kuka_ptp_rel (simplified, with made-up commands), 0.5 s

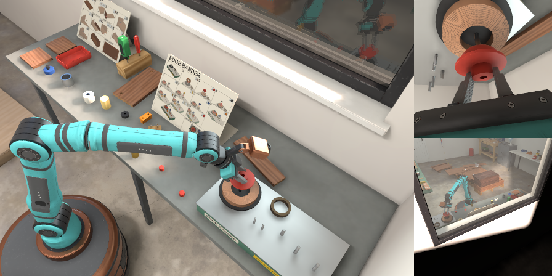R joints 52 10 87 2 45 -3, 576 -657 178, 39 -47 -79, 77 64 0, 37. Base. Camera -23 -933 1175, 51 38 -77, 62 -79 2

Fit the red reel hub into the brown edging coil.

PTP_REL {A1 -0.02, A2 0.09, A3 1.19, A4 0.03, A5 -1.28, A6 -0.04}
GRIP(26.6)
